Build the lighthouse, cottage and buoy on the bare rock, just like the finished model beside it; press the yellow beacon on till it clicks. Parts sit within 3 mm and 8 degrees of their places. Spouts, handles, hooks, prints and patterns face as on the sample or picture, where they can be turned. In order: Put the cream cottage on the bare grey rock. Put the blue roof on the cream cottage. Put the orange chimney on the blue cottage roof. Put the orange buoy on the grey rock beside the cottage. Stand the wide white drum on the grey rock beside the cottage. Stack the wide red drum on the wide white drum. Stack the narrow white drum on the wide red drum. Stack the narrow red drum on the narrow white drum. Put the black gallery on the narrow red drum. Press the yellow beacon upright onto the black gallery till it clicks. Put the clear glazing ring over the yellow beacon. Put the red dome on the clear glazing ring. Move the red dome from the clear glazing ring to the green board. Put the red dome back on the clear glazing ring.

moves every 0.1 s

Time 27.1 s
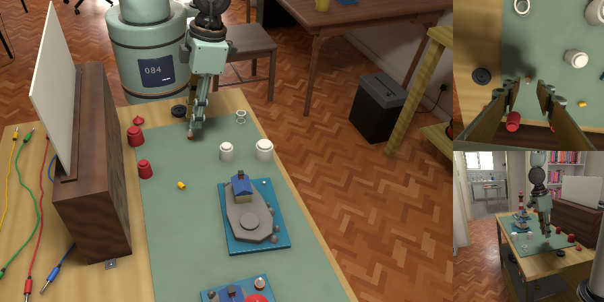C544 R477653443481598494527499404041e481454468

hold
R500500500
hold
hold
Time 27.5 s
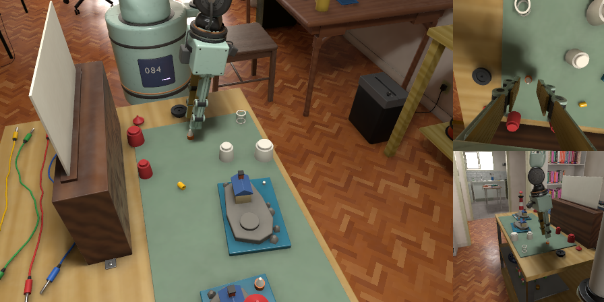C544 R476653443480598494527500404041e481455468

R498509499
R496518499
R495524498
R495523498
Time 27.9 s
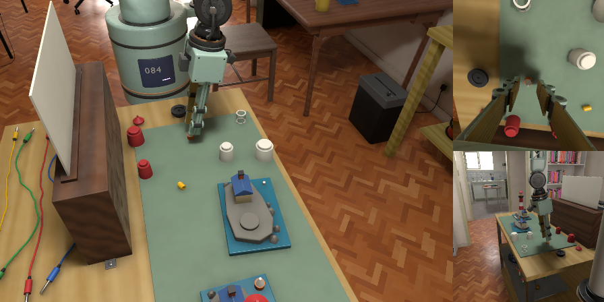C544 R475659443480598495527500404041e484460462

R496519499
R498514499
R500506500
hold
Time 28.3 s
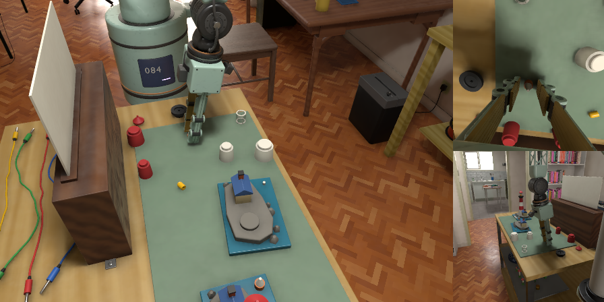C544 R474666442480598495527500404041e486465456

hold
R500499500500500500476
hold
hold
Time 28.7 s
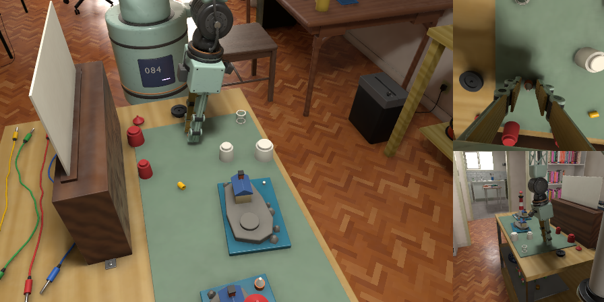C544 R474665442480598495527500404029e486465456

hold
hold
hold
R500500500500500500496
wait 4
R500490499
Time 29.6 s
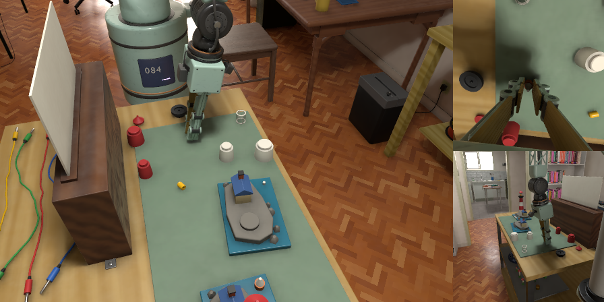C544 R474665442480598495527500404019e486465456

R502480497
R507475493
R513477487500499500500
R516478485
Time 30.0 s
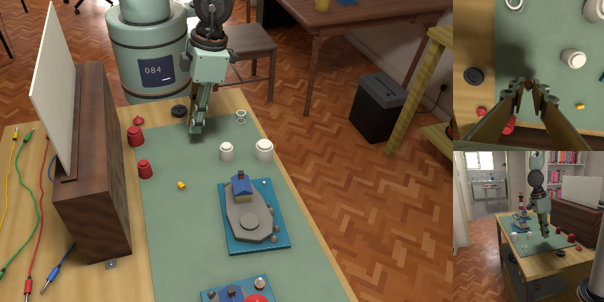C544 R478655438480598494528500404019e482458464

R523479478500498500500
R532481469500497500500
R539486463500497500500
R540490461499497500500
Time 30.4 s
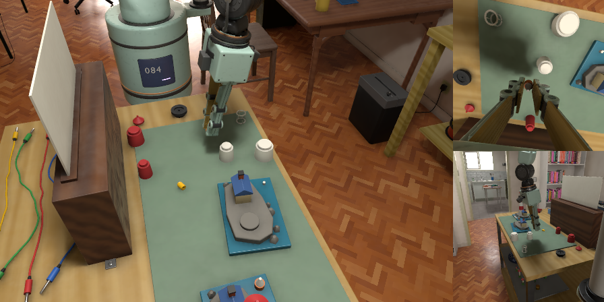C544 R491648426480598495531501405019e484455468

R540493461499497499500
R540496460498497499500
R541499460498497499500
R540502460498496499500
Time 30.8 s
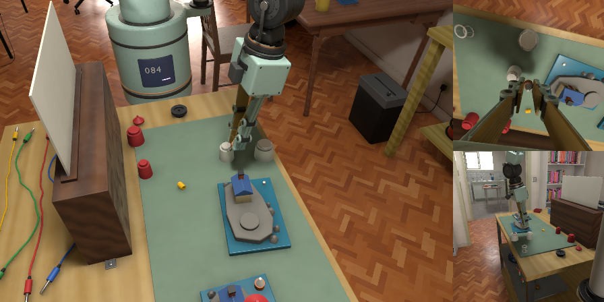C544 R509646409479598494535502406019e491461464

R539506461498496499500
R536512464498497499500
R529519471498498499500
R520524479
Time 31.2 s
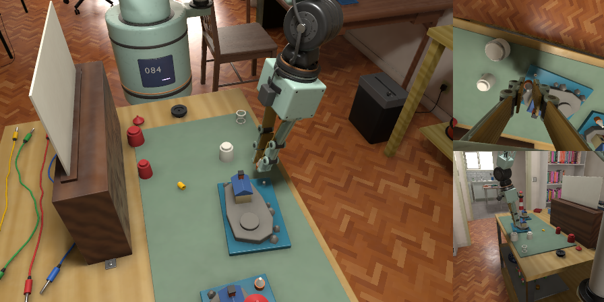C544 R522652396479598494538502408019e499472457

R511523488
R504519495498499498500
R499512499
hold
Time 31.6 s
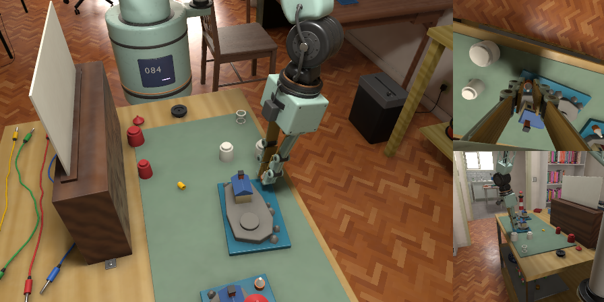C544 R524659394481598492539500408019e502478453

hold
hold
hold
R500502500
R501504501500500501500
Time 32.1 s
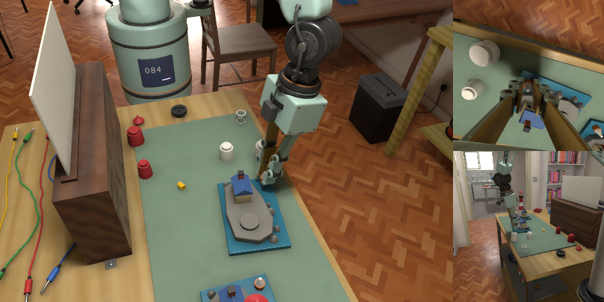C544 R524659394481598492539500408019e502478453

R501505501
R501505500
R500504499
R500505500
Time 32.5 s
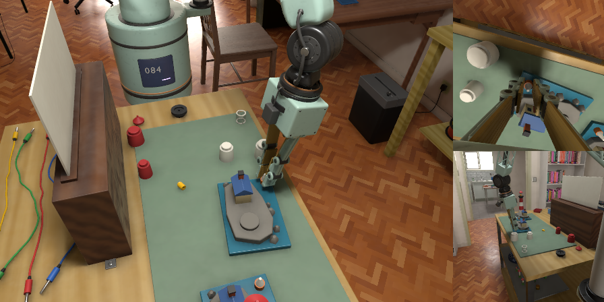C544 R525661394480598492539501408019e503479452

R500505500
R500505500
hold
hold
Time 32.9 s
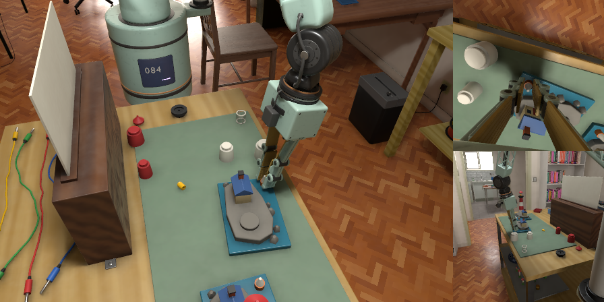C544 R525662394480598492539500408019e504480452

R499502500500500500512
hold
hold
R500500500
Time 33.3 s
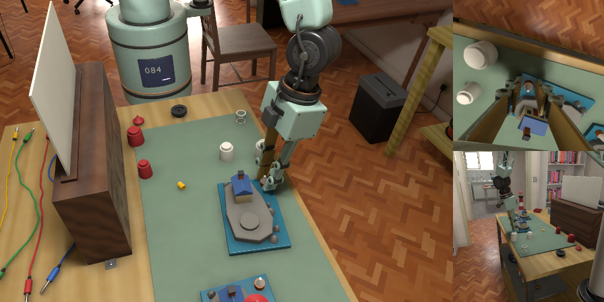C544 R524663394480598492539500408032e504480452

hold
hold
hold
R500490500
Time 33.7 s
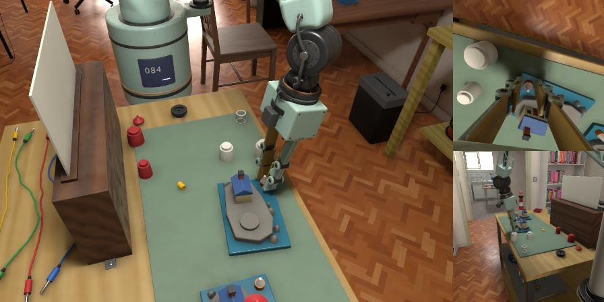C544 R524662394480598492539500408032e504480452

R500480502500501499500
R501475513500505497500
R501478525500509495540
R501484534501513493500
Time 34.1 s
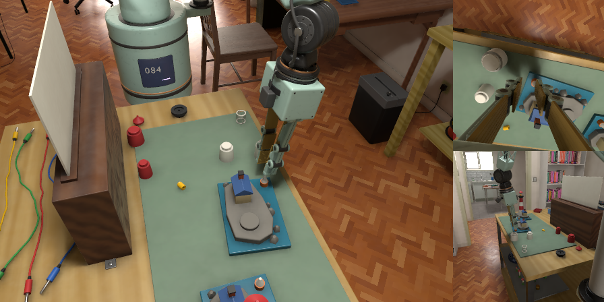C544 R525653401485599493531498405032e500472458

R501487536502515491500
R501490536503515491500
R501491535504515492500
R501494531504513493500
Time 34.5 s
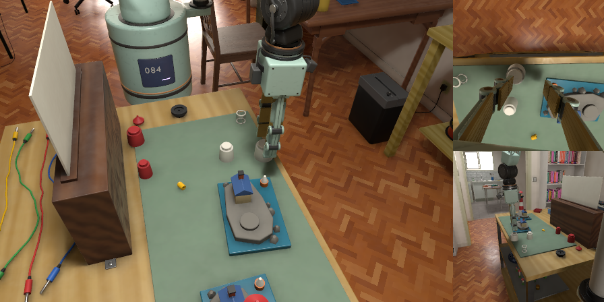C544 R525649414494600496512497401072e495463465

R501497526504510494500
R501502519503506496500
R501506512503503498500
hold
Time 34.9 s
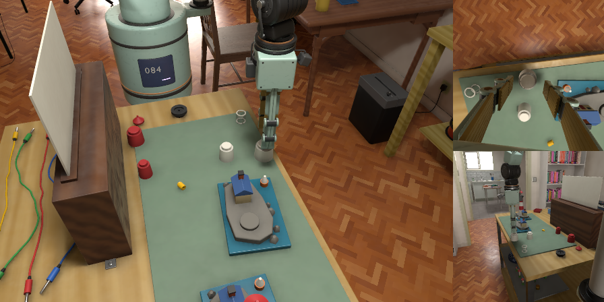C544 R526650423500600499501499400072e493460467

R500502501
hold
hold
R500509500
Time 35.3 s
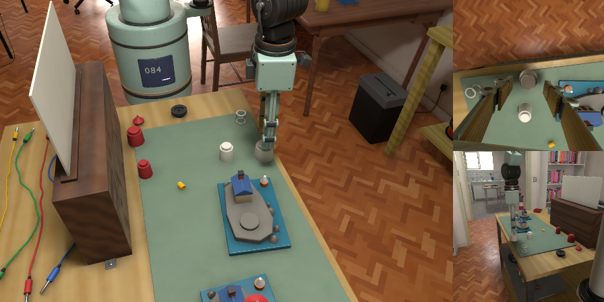C544 R526650422500600500501500400072e493461467

R500517500
R500524500
R500523501
R500519500
